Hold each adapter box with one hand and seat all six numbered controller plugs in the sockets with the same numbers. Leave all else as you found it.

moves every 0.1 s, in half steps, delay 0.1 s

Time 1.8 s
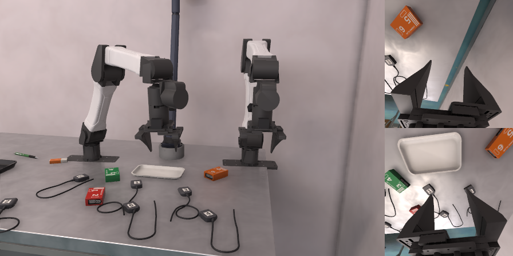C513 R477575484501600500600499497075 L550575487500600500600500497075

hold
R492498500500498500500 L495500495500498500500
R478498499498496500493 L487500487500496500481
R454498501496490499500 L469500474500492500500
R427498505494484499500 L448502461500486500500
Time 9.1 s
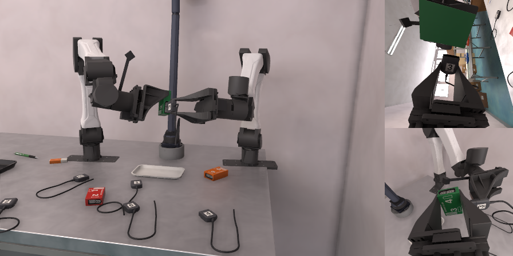C513 R481533486589526537544472415045 L485536466409485461497595470034

hold
hold
hold
hold
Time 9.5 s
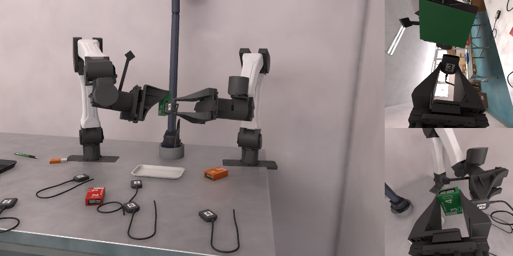C513 R481533486589526537544472415045 L485536466409485461497595470034

hold
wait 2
L496500507
L494500517498500501500
L492500523
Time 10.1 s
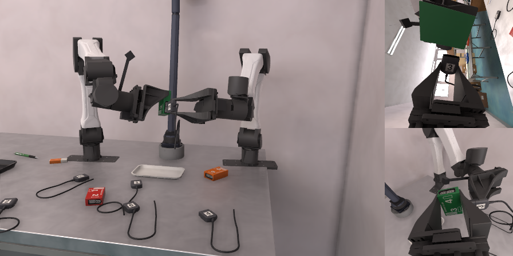C513 R481533486589526537544472415045 L485536467409484461496595470034

L492498523495498503500
L494498515
hold
hold
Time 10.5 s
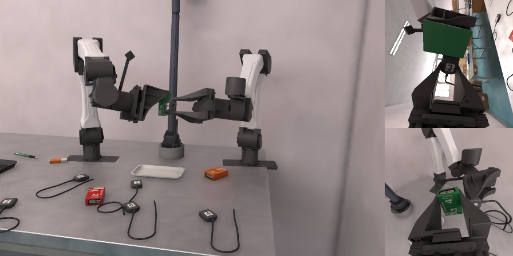C513 R481533486589526537544472415045 L484536471410483461495595469034

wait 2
L502498500
L501500502
L499500506498498500500
R500496498503500497500 L496502507498500500500
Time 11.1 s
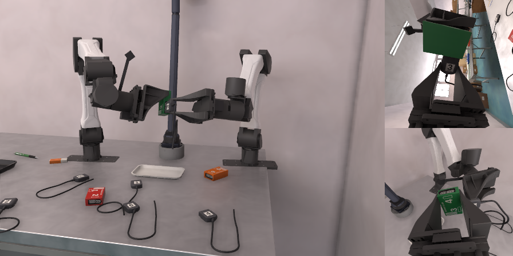C513 R481533486589526537544472415045 L484537471409483461495595470034

R501494496499500496500 L494506517499506498500
R501494494496500493500 L492510525499512496500
L493508527501514496500
R502494492494500492500 L494508525501514496500
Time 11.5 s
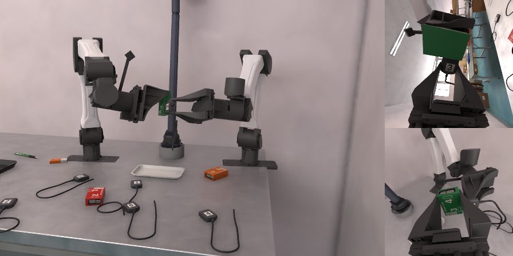C513 R481533486589526537544472414045 L483537472409483461496595469034

L494508523501514496500
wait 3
R500492490492500492500 L491514539501522494500
R502490484486500490500 L487520554502530492500
R505486481481502487500 L486526575505540489500
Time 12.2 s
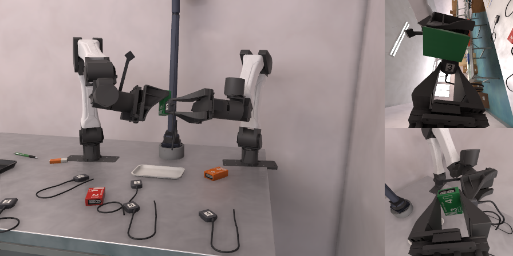C513 R481533486589525537543471415045 L483537473409483462496595469034

R506484477475502484500 L484534593505550487500
R504482474470502480500 L484538607506558485500
R505482470466502479500 L486542616506564485500
L489542615
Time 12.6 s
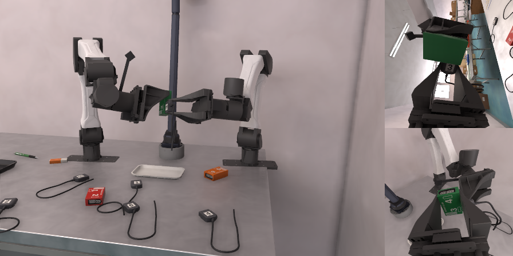C513 R482533485590525537543470415045 L482538475408484464495595469034

hold
hold
hold
R503480470
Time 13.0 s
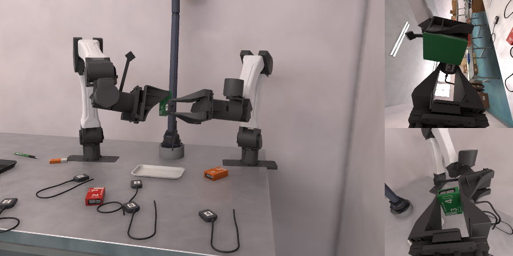C513 R482533485590525537543471415045 L482538476408483464495595469034

hold
R505480472 L488540608
R505486479475500484500 L490532582505550487500
R503492488484500490500 L492520550502532490500
R500498498495500497500 L501508515501510496500
R498502508503500503500 L508496483500492502500
R497504512509498506500 L511490472499484504500
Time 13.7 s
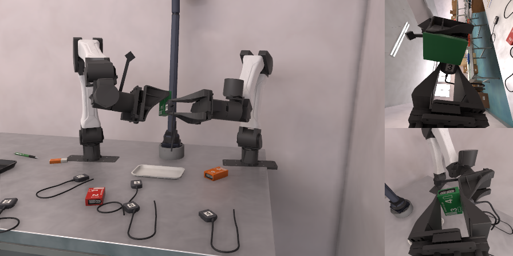C513 R482533486589525537544471415045 L482538474409483462496595469034

R497502512511498507500 L510486467497482505500
L509484469497482505500
L509486469
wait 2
R498500501506502501500 L503494486499492504512
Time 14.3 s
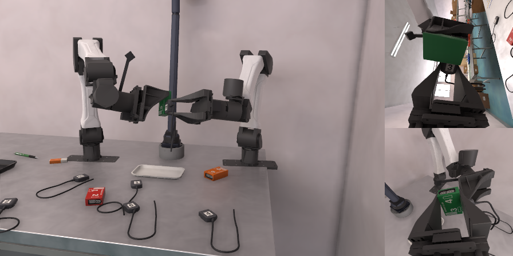C513 R482533486589526538545472415045 L483538473410483460496595468034

R499496498502502499500 L498500500500500500500
R498494500500500498500 L500500502500502500500
L507498504
L521498505
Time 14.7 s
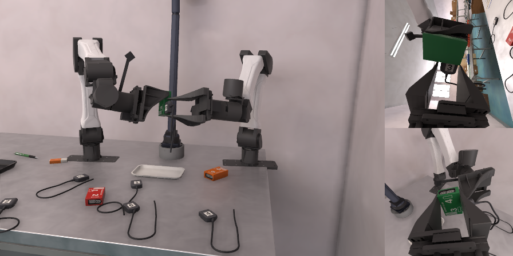C513 R481533486589526537544472415045 L483538474409483461496595469046

R500498500 L532500506502498500500
R502502500501500502500 L539504491506496499500
R504508499501500506500 L541508469511490497510
R513528499500500516500 L534512428521482491500
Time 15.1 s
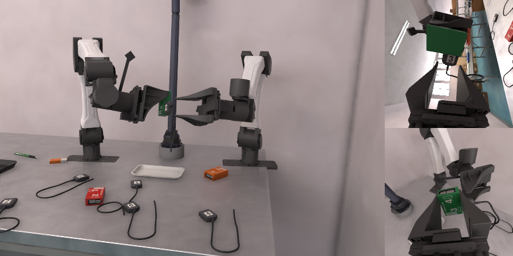C513 R482533486589527537544472415045 L488538473410484459497595470046

R521552499499502531500 L525516389528474486500
R527580498496502549500 L520526365531470481500
R528604494493504564500 L520534357534468477500
R520618493486504573500 L523544362535468476500
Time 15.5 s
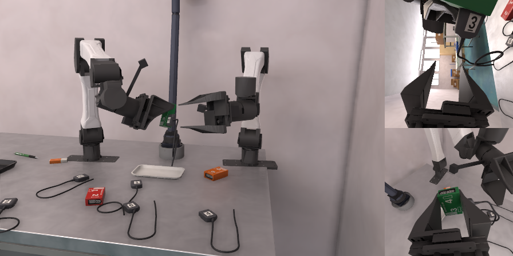C513 R485545486580547536549482415045 L493542452418501443510599487056

R513624491482504574500 L530552369537468474500
R499620487478502573500 L537560383538470472500
R489616485476502574500 L544562395539474468500
R480604481470502573500 L548564411539476466500
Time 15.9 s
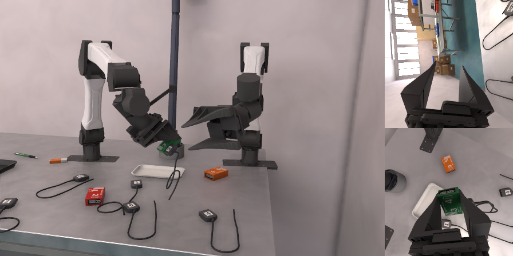C513 R487568484549583526553496415045 L499551429433529432526595514056

R473592477467504570500 L553564424539478466500
R473578475464502563500 L560568440540480464500
R475568475466500556500 L565570454541482465500
R481564477472500540500 L563566470539486466500
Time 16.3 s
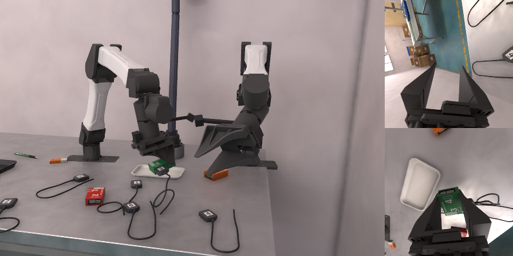C513 R482584480508600506552501415045 L509563415452559435542581541056

R486564482479500528500 L558558483536490470500
R494564490 L547544493528494478500
R499560498 L533530498520496484500
R500544500 L518516500
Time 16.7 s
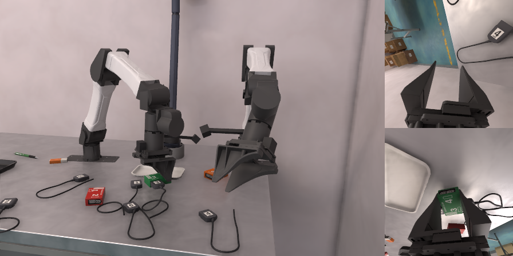C513 R480596477492599494553499415045 L518572412467578447551562559056

R500524498 L510508502
R501510496
hold
hold
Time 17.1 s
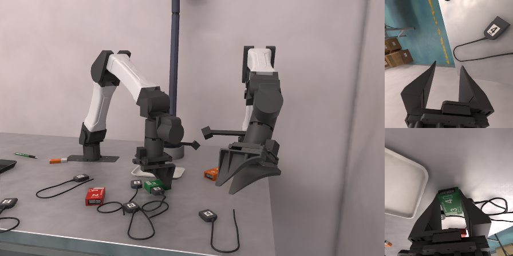C513 R480600477492599494553499415045 L520573412469580449552559561056

R502506499498500501516 L495508505506504493500
L487516511513508489500
R500500498 L480528524523512481500
R500490500500502500500 L474540541531518473500
R502470500500500500500 L471546561542526463500
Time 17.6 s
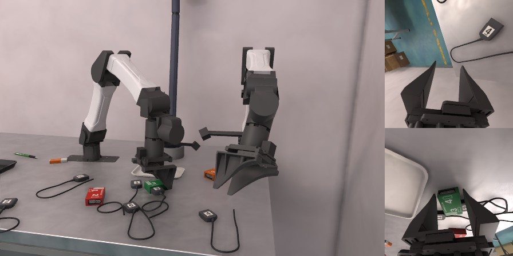C513 R480600478491599494553499415061 L517576414472585456558552563056

R504450499500496498500 L474546574547530460500
R501438502503488495500 L480544573544530461500
R497436512508476494507 L489544563539526466500
R494444523511460490500 L494540544528520476500
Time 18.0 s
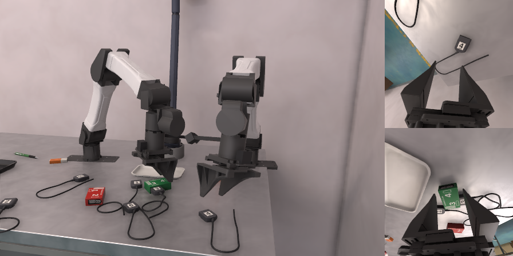C513 R480593477492600494555499417061 L512584426489598485577518561056

R491454529510446486500 L498532526520512486500
R490464533509434480500 L499522512
R490470533508428477500 L499512504505502497500
R489470530506426477500
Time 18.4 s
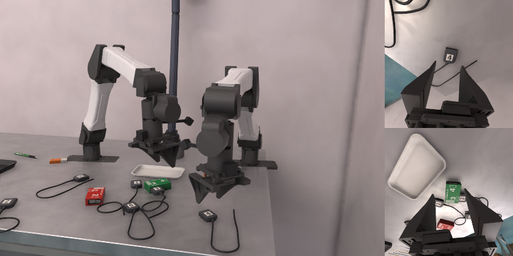C513 R479585481500600499575499433068 L511589431498600499583502556056

R488468526504424476500
R487468521500424475500
R486470517496426472500
R484472515494426472500
